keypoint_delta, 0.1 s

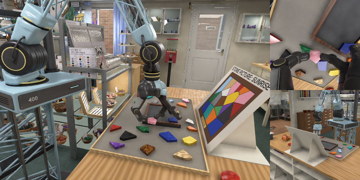R 80 326 636, 5 100 1, 95 -5 31, 29, tips 0 -28 158, 30 113 166, 0 25 160, -30 116 165. Camera 383, 1 30 95, 100 -4 0

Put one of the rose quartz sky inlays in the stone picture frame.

R505498536517500500479501509t500502499i500500500m500497499r500502499
